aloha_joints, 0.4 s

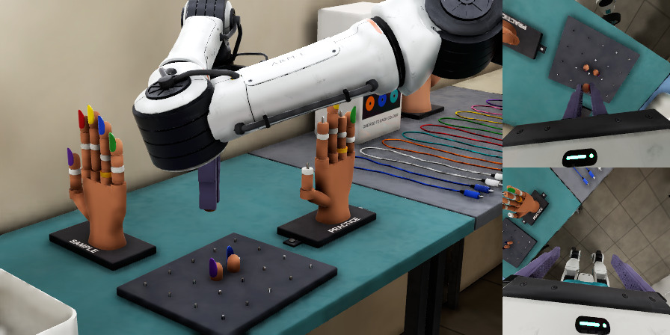R joints 116 5 -85 88 116 -98 86, 370 45 348, 0 0 -100, -1 -100 0, 128. L joints -42 65 52 112 -105 103 -90, 273 541 128, -1 1 -100, -100 3 1, 18. Torso joints 375. Camera -824 390 553, 94 8 -32, 8 -100 0
[-0.737, 1.133, 0.906, 1.958, -1.837, 1.802, -1.567, 0.14, 2.022, 0.090, -1.478, 1.529, 2.016, -1.710, 1.500, 1.00, 0.375]

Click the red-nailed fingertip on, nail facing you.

[-0.648, 1.465, 0.757, 1.945, -1.610, 1.700, -0.870, 0.00, 2.021, 0.091, -1.477, 1.530, 2.016, -1.710, 1.500, 1.00, 0.375]
